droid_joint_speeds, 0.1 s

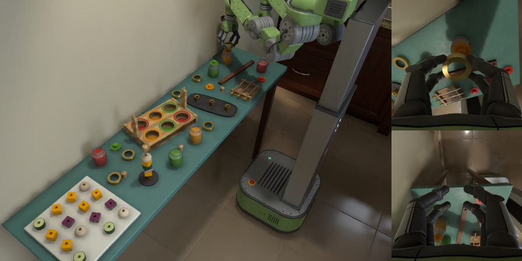R joints 23 -17 84 42 126 139 -76, 469 -366 139, 0 -1 -100, -100 1 0, 26, tips 18 -21 147, 18 21 146, -18 21 146, -18 -21 146. L joints -34 33 49 14 41 -120 137, 553 -123 140, -1 1 -100, -47 -88 -1, 35, tips 20 25 145, 18 -26 145, -18 -29 146, -18 29 146. Torso joints 774. Base. Camera -260 1405 1131, 39 -59 -70, -82 -57 3

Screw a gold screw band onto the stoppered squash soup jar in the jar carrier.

[0.00, 0.00, -0.02, 0.02, 0.01, -0.02, 0.02, 0.79, 0.000, 0.000, 0.000, 0.000, 0.000, 0.000, 0.000, 0.000, 0.000, 0.000, 0.000, 0.000, 0.00, 0.08, -0.12, 0.01, 0.01, 0.11, 0.25, 0.84, 0.000, 0.000, 0.000, 0.000, 0.000, 0.000, 0.000, 0.000, 0.000, 0.000, 0.000, 0.000, 0.008, 0.000, 0.000, 0.00]
